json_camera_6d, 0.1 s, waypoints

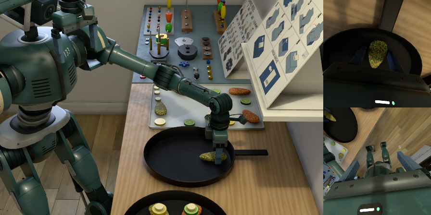R -234 -158 1271, 1 85 53, -65 41 -64, 110. L 195 165 1602, 1 85 53, 1 53 -85, 62. Base. Camera 1014, -1 -85 -53
{"right": {"position": [-0.234, -0.158, 1.271], "rotation": [0.761, 0.340, -0.553, -0.649, 0.407, -0.643], "gripper": 0.110}, "left": {"position": [0.195, 0.165, 1.602], "rotation": [1.000, -0.009, 0.003, 0.007, 0.525, -0.851], "gripper": 0.062}, "base": [0.000, 0.000, 0.000]}

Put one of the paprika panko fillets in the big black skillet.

{"right": {"position": [-0.233, -0.157, 1.272], "rotation": [0.761, 0.340, -0.553, -0.649, 0.406, -0.643], "gripper": 0.110}, "left": {"position": [0.195, 0.162, 1.600], "rotation": [1.000, -0.009, 0.003, 0.007, 0.529, -0.849], "gripper": 0.062}, "base": [0.000, 0.000, 0.000]}
